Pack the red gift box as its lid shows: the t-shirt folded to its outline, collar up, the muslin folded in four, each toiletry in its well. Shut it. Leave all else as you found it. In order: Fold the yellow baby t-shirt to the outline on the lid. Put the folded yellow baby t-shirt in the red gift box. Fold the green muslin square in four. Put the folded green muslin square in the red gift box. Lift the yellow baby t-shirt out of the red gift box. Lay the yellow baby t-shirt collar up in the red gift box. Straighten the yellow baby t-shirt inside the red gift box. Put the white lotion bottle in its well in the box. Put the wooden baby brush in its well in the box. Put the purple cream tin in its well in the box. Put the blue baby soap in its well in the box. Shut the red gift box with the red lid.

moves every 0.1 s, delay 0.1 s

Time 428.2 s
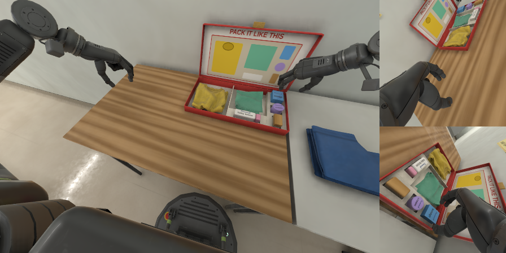C556 R599586346511595529406501534055t515512624i524581625m506582625r490540565l479539559e626547251 L432575351500600500415500448052t515487625i523419626m506419625r490460566l479461560e374547276

R504493491m500499500
Rl500500501
hold
hold
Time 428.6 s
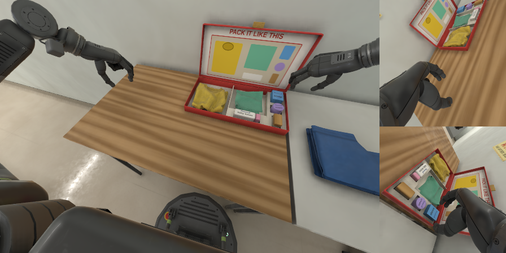C556 R601581341511595530406500534052t515514624i524580625m506581625r490540566l479539560e628545246 L432575351500600500415500448052t515487625i523419626m506419625r490460566l479461560e374547277

R496494499501504502500m500499500
R492489500501508503500t500501500
R489486501501511504500t500506500i500497500m500497500r500500499l500500499
R488486501501512505500t500502500i500498500m500499500r500500501l501500500
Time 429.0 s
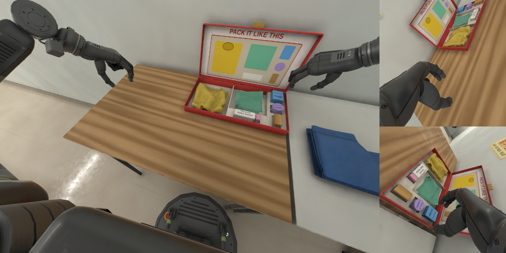C556 R600579341510595530408498539052t515513624i524580625m506580625r490540566l479539560e628544245 L432575351500600500415500448052t515487625i523419626m506419625r490460566l479461560e374547276

R487485501502512506500t500504500i500497500m500498500r500500499
R486484501502513506500t500501500i500499500r500500501
R485484501502514506500t500499500
R485483501502514506500t500500499
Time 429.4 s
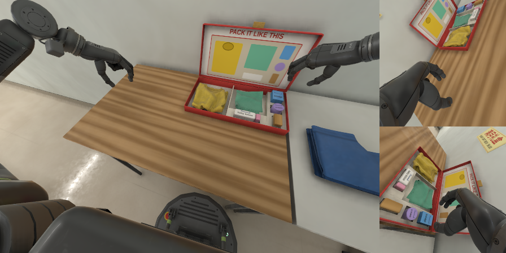C556 R594573342508595530417490555045t515517624i524577625m506578625r490540566l479539559e629543243 L432575351500600500415500448052t515487625i523419626m506419625r490460566l479461560e374547276

R485482501502514507500t500499500i500499500
R484482502501515507500e499489498
R484482503502516507500t500504500i500498500m500497499r500500499l500500499e498485499
R483482504503516506500t500502500m500498500r499500500l499500500e497486501
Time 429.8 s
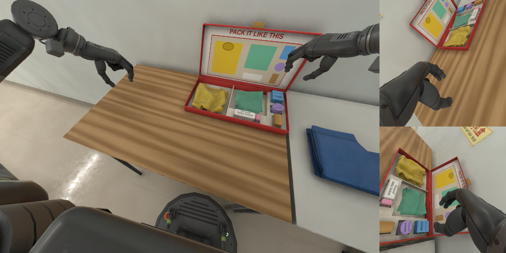C556 R588567343506595530431482570046t515516624i524577625m506577625r490540566l479539560e629540242 L432575351500600500415500448052t515487625i523419626m506419625r490460566l479461560e374547276

R483485507504516506500t500504500i500498500m500498500r500500499
R482485511505516506500t500501500m500499500r500500501
R482486512506516505500t500503500i500498500r500500499
R481485512507517505500t499500500m500499500r500500501l501500500
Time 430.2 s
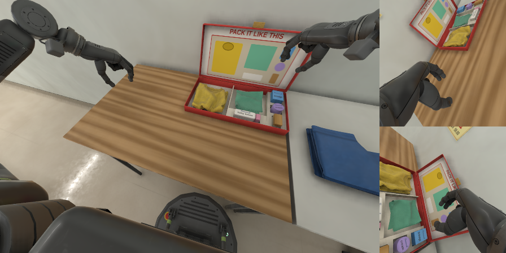C556 R581560347505594534451473583040t515520624i524575625m506575625r490540566l478539560e628534244 L432575351500600500415500448052t515487625i523419626m506419625r490460566l479461560e374547276

R481486512507517505500t500503500i500498500m500498500r500500499
R481486512506516505500t500500501r500500501
R481485512506516505500t500503500i500498500r500500499
R482485512506517506500t500499500i500499500m500499500r500500501e485489519
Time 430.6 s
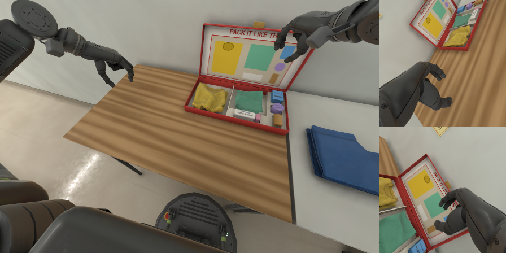C556 R573555353508591540473463589036t515522624i524573625m506573625r490540566l479539560e624530250 L432575351500600500415500448052t515487625i523419626m506419625r490460566l479461560e374547276

R482486512507517506500t500500499e482490522
R483486513507516505500m500499500e480489522
R484488516506515505500t500501500e478493525
R487489520506514504500i500499500m500499500e477494524
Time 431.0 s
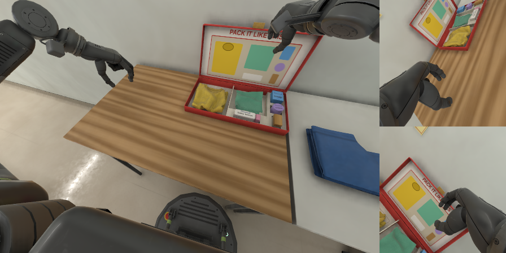C556 R566549359512588546497454589035t515522624i524572625m506572625r490540567l479539560e617526258 L432575351500600500415500448052t515487625i523419626m506419625r490460566l479461560e374547276

R490491526506512504500t500503500i500498500m500499500r500500499
R493495531506511503500t500501500i500499500 Lm500501500
R494493533506511503500t500504500i500498500m500498500
R495495531505510503500t500499500i500501500m500499500
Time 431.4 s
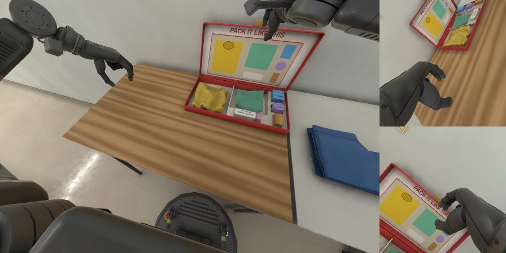C557 R561545369516585551515447583032t515524624i524570625m506571625r490540566l479539560e607524268 L432575351500600500415500448052t515487625i523419626m506419625r490460566l479461560e374547276

R498497528504507502500i500501500
R502498526503505501500i500501500e478502516
R506500525502503501500e482502512
R508500522
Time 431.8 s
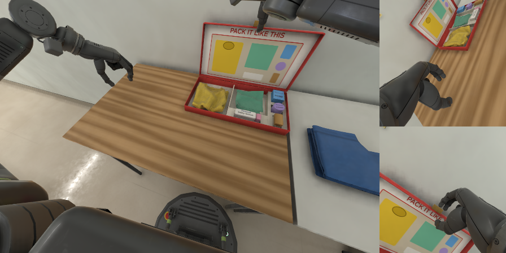C556 R560544382519582553526443578033t515523624i524571625m506570625r490540566l479539560e597526276 L432575351500600500415500448052t515487624i523419626m506420625r490460566l479461560e374547276

R506501513
R502500504
R501499499501500500500
hold
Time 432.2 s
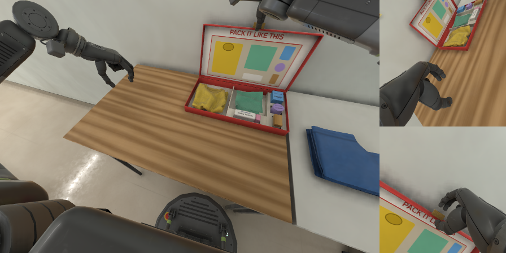C556 R562545389519582553527443578033t515523624i524571625m506570625r490540566l479539560e593528279 L433576351500600500415500448052t515487624i523419626m506420625r490460566l479461560e374547276

hold
R501500499
R502501501
R503502503
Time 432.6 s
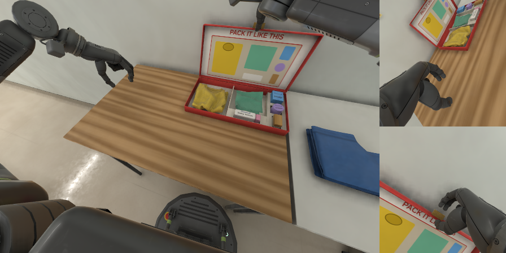C556 R563546389519582554528443577033t515523624i524571625m506570625r490540566l479539560e593528279 L433575351500600500415500448052t515487624i523419626m506420625r490460566l479461560e374547276

R503502503
R503502502
R502503501
R502504501
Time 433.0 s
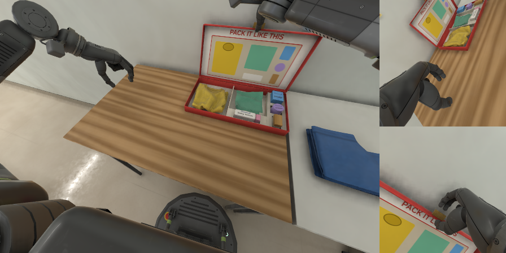C556 R563547391519582554527443577033t515523624i524571625m506570625r490540566l479539560e593529280 L433576351500600500415500448052t515487624i523419626m506420625r490460566l479461560e374547276

R501505501
R501505500
R501505499
R501504499
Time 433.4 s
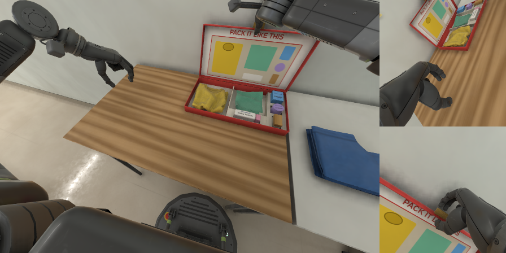C556 R564549391520582554527443577033t515523624i524571625m506570625r490540566l479539560e592530280 L433576351500600500415500448052t515487624i523419626m506420625r490460566l479461560e374547276

R501504499
R500505499
R501504498
R501501498
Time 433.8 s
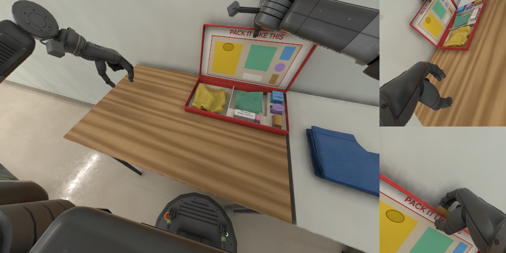C556 R564552392519582554527443577033t515523624i524571625m506570625r490540566l479539560e593531281 L433575351500600500415500448052t515487624i523419626m506420625r490460566l479461560e374547276

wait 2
R500498498t500501500i500499500
R499498496t500506499i500497499m500498499r500500499l500500499
R499497494499500501500t500501500i500499500m501500500r500501500l500501500
R499496493t500504500i500498500m500498500r500500499l500500499
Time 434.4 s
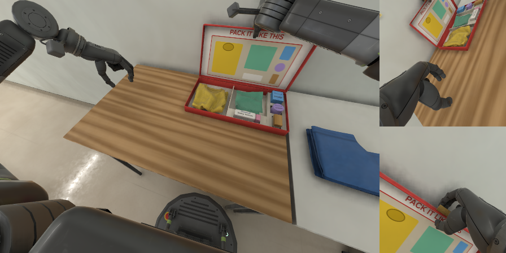C556 R563552391519582554527443577031t515524624i524570625m506570625r490540566l479539559e593532280 L433576351500600500415500448052t515487624i523419626m506420625r490460566l479461560e374547276

R499496493t501504499i500497500m500498500r500500497l500500498
R499496493499500500500t501508498i499495499m500496499r500500497l501500497
R499496494t501507498m500496499r500500497
R499497494499500501500t500505499i499497499m500496499r500500497l501501498
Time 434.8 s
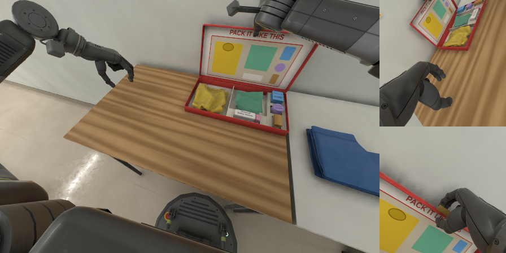C556 R562551389519583553528444578023t516530623i524567625m506567624r490540563l479539557e594531280 L433575351500600500415500448052t515487624i523419626m506420625r490460566l479461560e374547276

R499497493499500501500t500503500i500498500l500500498
R500497493i500498500r500500497l500500498
R499497493499500500500t500502500i500498500m500498500r500500497l500500498
R499497493t500503500i500497500l500501498e500494498
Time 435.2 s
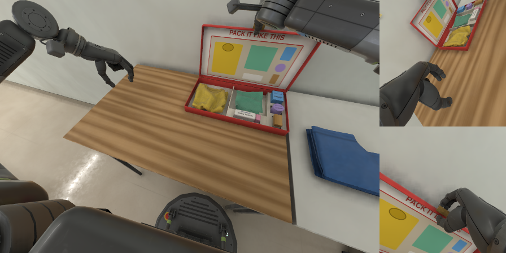C556 R562550387518584552528445579016t516534622i523564625m506564624r490540560l479540555e595530279 L433576351500600500415500448052t515487624i523419626m506420625r490460566l479461560e374547276

R499497493499500501500t500504500m500497500r500501498l500501498
R499497493499500501500l500501498
R499496493t499501500m500498500
R499497493499500500500t500501500i500499500m500499500
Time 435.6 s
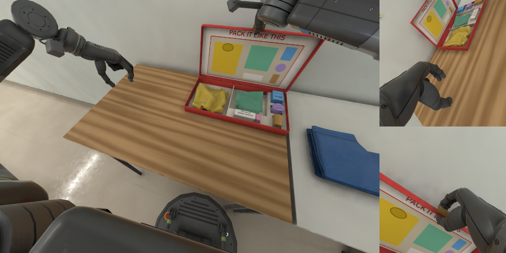C556 R561549384518585550529447580014t516534623i523563625m506563624r491541558l479541552e596528278 L433575351500600500415500448052t515487624i523419626m506420625r490460566l479461560e374547276

R499497493498500500500t500500499i500501500m500501500l500500501
R499497493498500501500t500501500i500501500m500500499r500499501
R499497493i500499500
R499498493499500501500t500501500i500499500m500499500
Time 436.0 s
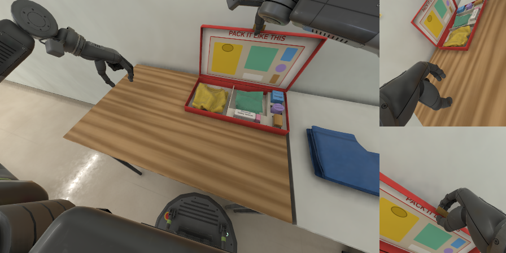C556 R560549382517586548529449581014t516534623i523563625m506563624r491541558l478541552e596527277 L433575351500600500415500448052t515487624i523419626m506420625r490460566l479461560e374547276

R499498494
R499499496499500500500
R500499497
hold
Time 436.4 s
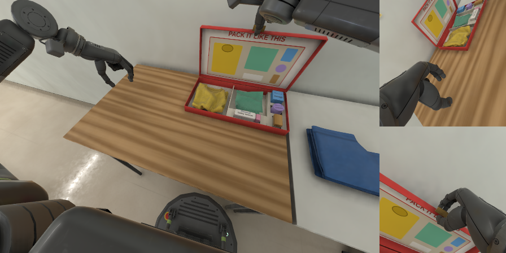C556 R559548380517587547529450581013t516534623i523563625m506563625r491540558l478541553e597527277 L433575351500600500415500448052t515487624i523419626m506420625r490460566l479461560e374547276

hold
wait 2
R499498494t500501500i500499500
R498498488499500500500t499497501i500501500m500501501r499500508l501498507
R496498484498500501500t499496501i501500500m500500501r500500506l500499505
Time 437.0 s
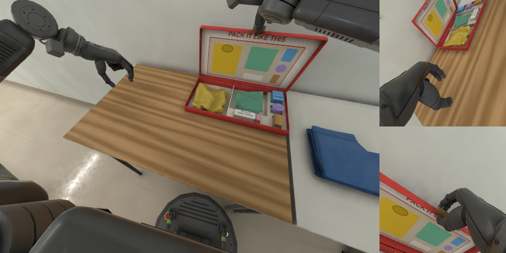C556 R559548378517587547529450582013t516535623i523563625m506563625r491540559l478541553e597527276 L433575351500600500415500448052t515487624i523419626m506420625r490460566l479461560e374547276

R495498482498500501500t499497501i500499500r500501506l500499506
R495499481498500501500t500503499m500499499l500500502
R495500481498500501500t500507498i499497499m500497498r500501498l501500499e504496496
R494502481t501509498i499496499m500496499e503494495
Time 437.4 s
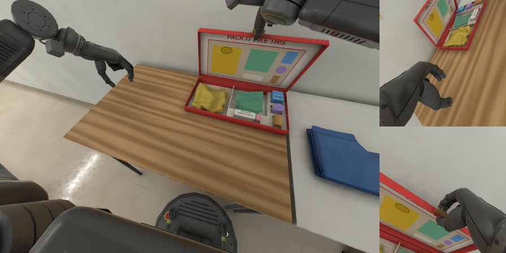C556 R557548372516588544530453583014t515533624i523562625m506562625r490540566l478539559e599526275 L433575351500600500415500448052t515487624i523419626m506420625r490460566l479461560e374547276

R495502481499500500500t500498500i500501500m500500501r500500501l500500501e504497496
R495503481t500500501i500499500m500499500r500500501l500500501e504498496
R495502482t499494502i501503501m500501501r500499503l500500502
R495504482t500501500i500499500m500499500r499500500l501500500
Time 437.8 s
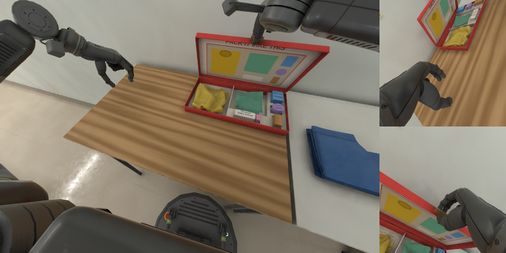C556 R554550364516589544530454584010t515536623i523561625m506560625r490541565l479539559e601524273 L433575351500600500415500448052t515487624i523419626m506420625r490460566l479461560e374547276

R495505482t500498501i501500501m500500501r500500501l500500501
R495506482i500499500
R495506483501500500500
R497503489
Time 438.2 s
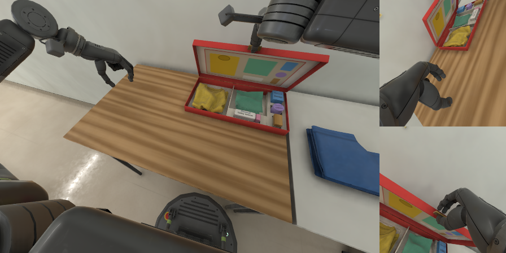C556 R552552357516589544530454583012t515534625i524560625m506560626r490540566l479539560e603524271 L433575351500600500415500448052t515487624i523419626m506420625r490460566l479461560e374547276

hold
R501499499
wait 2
R501500498499500500500t500497500i500503501m500503500
R501501498498500501500m500502500
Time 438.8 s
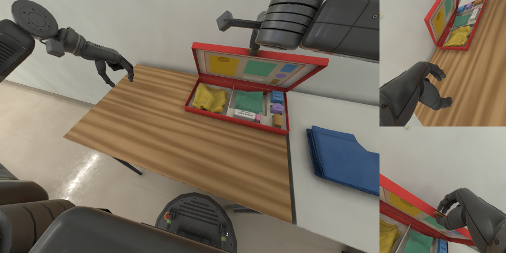C556 R551553356516588544530453583012t515533625i523560625m506560626r490540566l479539560e604525271 L433575351500600500415500448052t515487624i523419626m506420625r490460566l479461560e374547276

R501501497497500501500t500495500i500505500m500505500
R500501497497499501500t500499500i500501500m500501500
R500502495498499501500t500497500i500504500m500504500
R499505492498498501500t500499500i500501500m500501500
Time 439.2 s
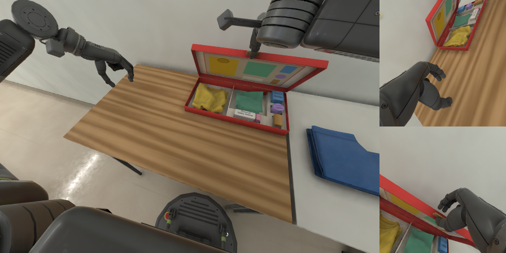C556 R551554355515590541530456585021t515529625i523564626m506564626r490540566l479539560e604525271 L433575351500600500415500448052t515487624i523419626m506420625r490460566l479461560e374547276

R497507488t500497500i500503500m500503500
R496509486499497500500t500499500i500501500m500501500
R496510486500496500500t500498500i500502500m500502500e505502496
R496511486501495500500
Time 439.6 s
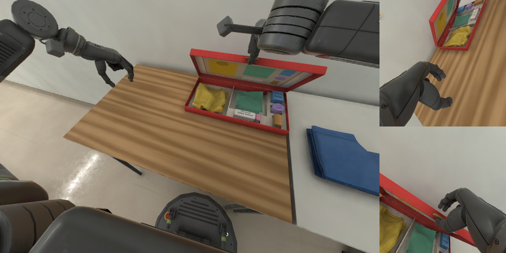C556 R549557351513591540528458587025t515527625i523567626m506567626r490540566l479539560e605526270 L433575351500600500415500448052t515487624i523419626m506420625r490460566l479461560e374547276

R496511485502495500500m500502500
R495512485502495500500t500499500i500501500
R495513486502495499500
R496513486502496499500t500499500i500501500m500501500
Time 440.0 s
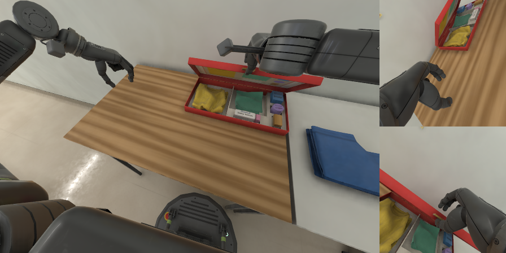C556 R547562346510590542522456587028t515525625i523568626m506569626r490540566l479539560e609528268 L433576351500600500415500448052t515487624i523419626m506420625r490460566l479461560e374547277

R496514486503495500500
R496514487503495500500t500499500i500501500
R497514487504496499500e504507498
R497515488504497499500i500501500m500501500e504507499
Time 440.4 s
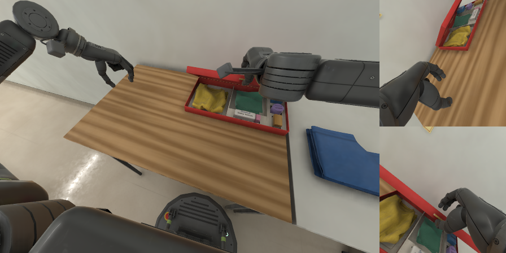C556 R545568341508588546515453587030t515524625i524569626m506569626r490540566l479539560e611532267 L433576351500600500415500448052t515487624i523419626m506420625r490460566l479461560e374547277

R497515488504498500500t500499500i500501500e503509500
R497515489504498500500t500499499
R499508493
Rt501500499
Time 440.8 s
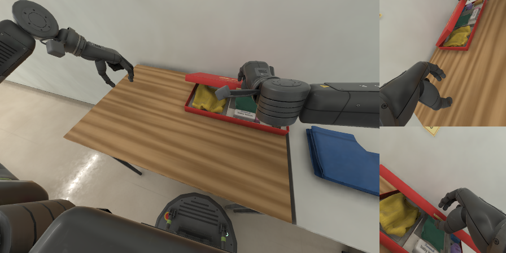C556 R544575337507585552512448584033t515523625i524570626m506570626r490540566l479539560e613536267 L433575351500600500415500448052t515487624i523419626m506420625r490460566l479461560e374547276

hold
hold
Rt500501500
hold
hold
R501499499
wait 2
R499506495502499500500i500501500m500501500
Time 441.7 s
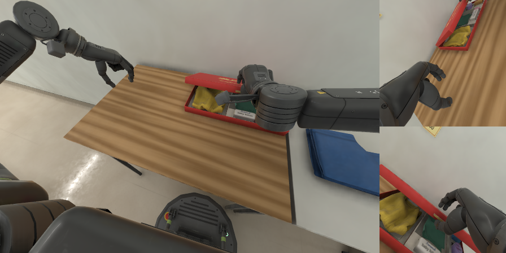C556 R544576337507585552511447584033t515522624i524570626m506570626r490540566l479539560e613537267 L433576351500600500415500448052t515487624i523419626m506420625r490460566l479461560e374547277

R498513492504498500500t500500501
R498518490505497499500
R498517491505498499500i500501500m500501500
R498517492505498500500e500513502
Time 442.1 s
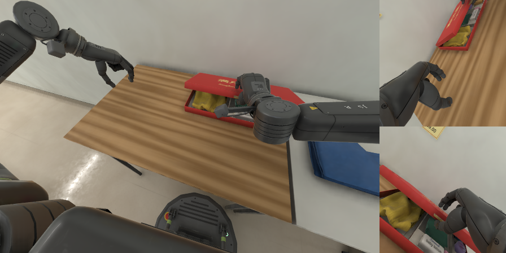C556 R543581334506582557508443581035t515522625i524571626m506571626r490540566l479539560e614541267 L433576352500600500415500448052t515487624i523419626m506420625r490460566l479461560e374547277

R498517492505497500500t499500500i500501500e501512501
R499517493505498500500
R499516494505500500500i500501500m500501500
R499514496504500500500t500499499
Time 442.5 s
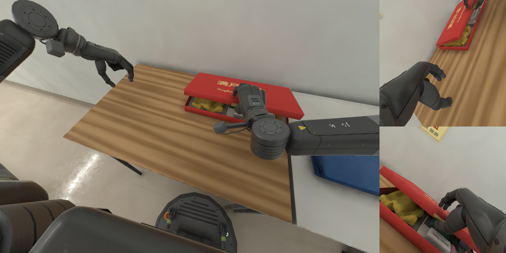C556 R542588332505578563506437577036t515521625i524572626m506572626r490540566l479539560e614546267 L433575351500600500415500448052t515487624i523419626m506420625r490460566l479461560e374547277

R499514496504500500500
R500512496503500499500i500501500
R500511496503500500500t500499500m500501500e497508503
R501509497503500500500
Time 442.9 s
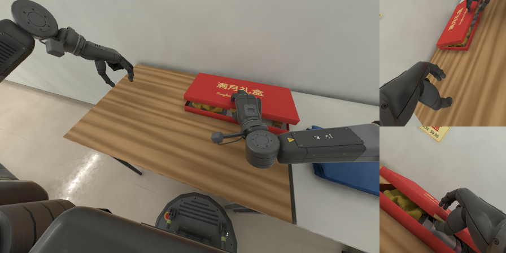C556 R541594330505574567506433574039t515520624i524573626m507573626r490540566l479539560e613553269 L432575351500600500415500448052t515487624i523419626m506420625r490460566l479461560e374547276

R501509498
R500505499
hold
R501499499
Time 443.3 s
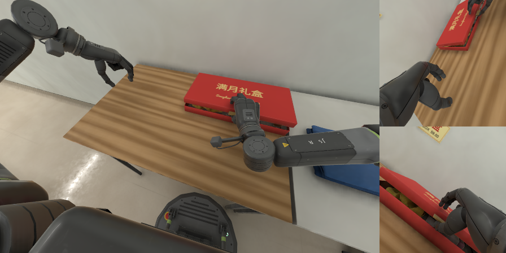C556 R541597330505573568506432573040t515519624i524574626m507574626r490540566l479539560e612555269 L432575351500600500415500448052t515487624i523419626m506420625r490460566l479461560e374547276

hold
Rt500501500
R500500499501500500500i500501500m500501500
R500502499502500500500
R500504498
R501505499501500500500
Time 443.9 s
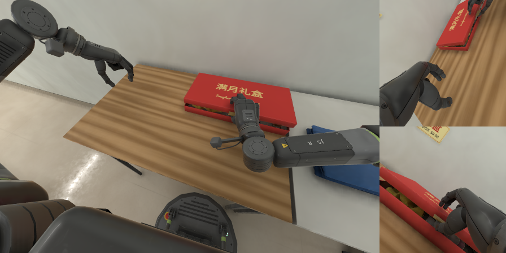C556 R541597330505572569506431572041t515519624i524574626m507575626r490540566l479539560e612556269 L432575351500600500415500448052t515487624i523419626m506420625r490460566l479461560e374547276

R501504499501500500500t500500499i500501499m500501499
R501504499
R500503499501500500500i500501500
R500504499
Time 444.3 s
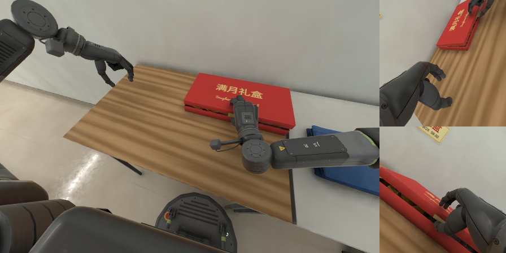C556 R541599330505571570506430571042t515518624i524575625m507575625r490540566l479539560e612558269 L432575351500600500415500448052t515487624i523419626m506420625r490460566l479461560e374547276

R501504498501500500500
R501503498t500500501
R501503499
R501503499
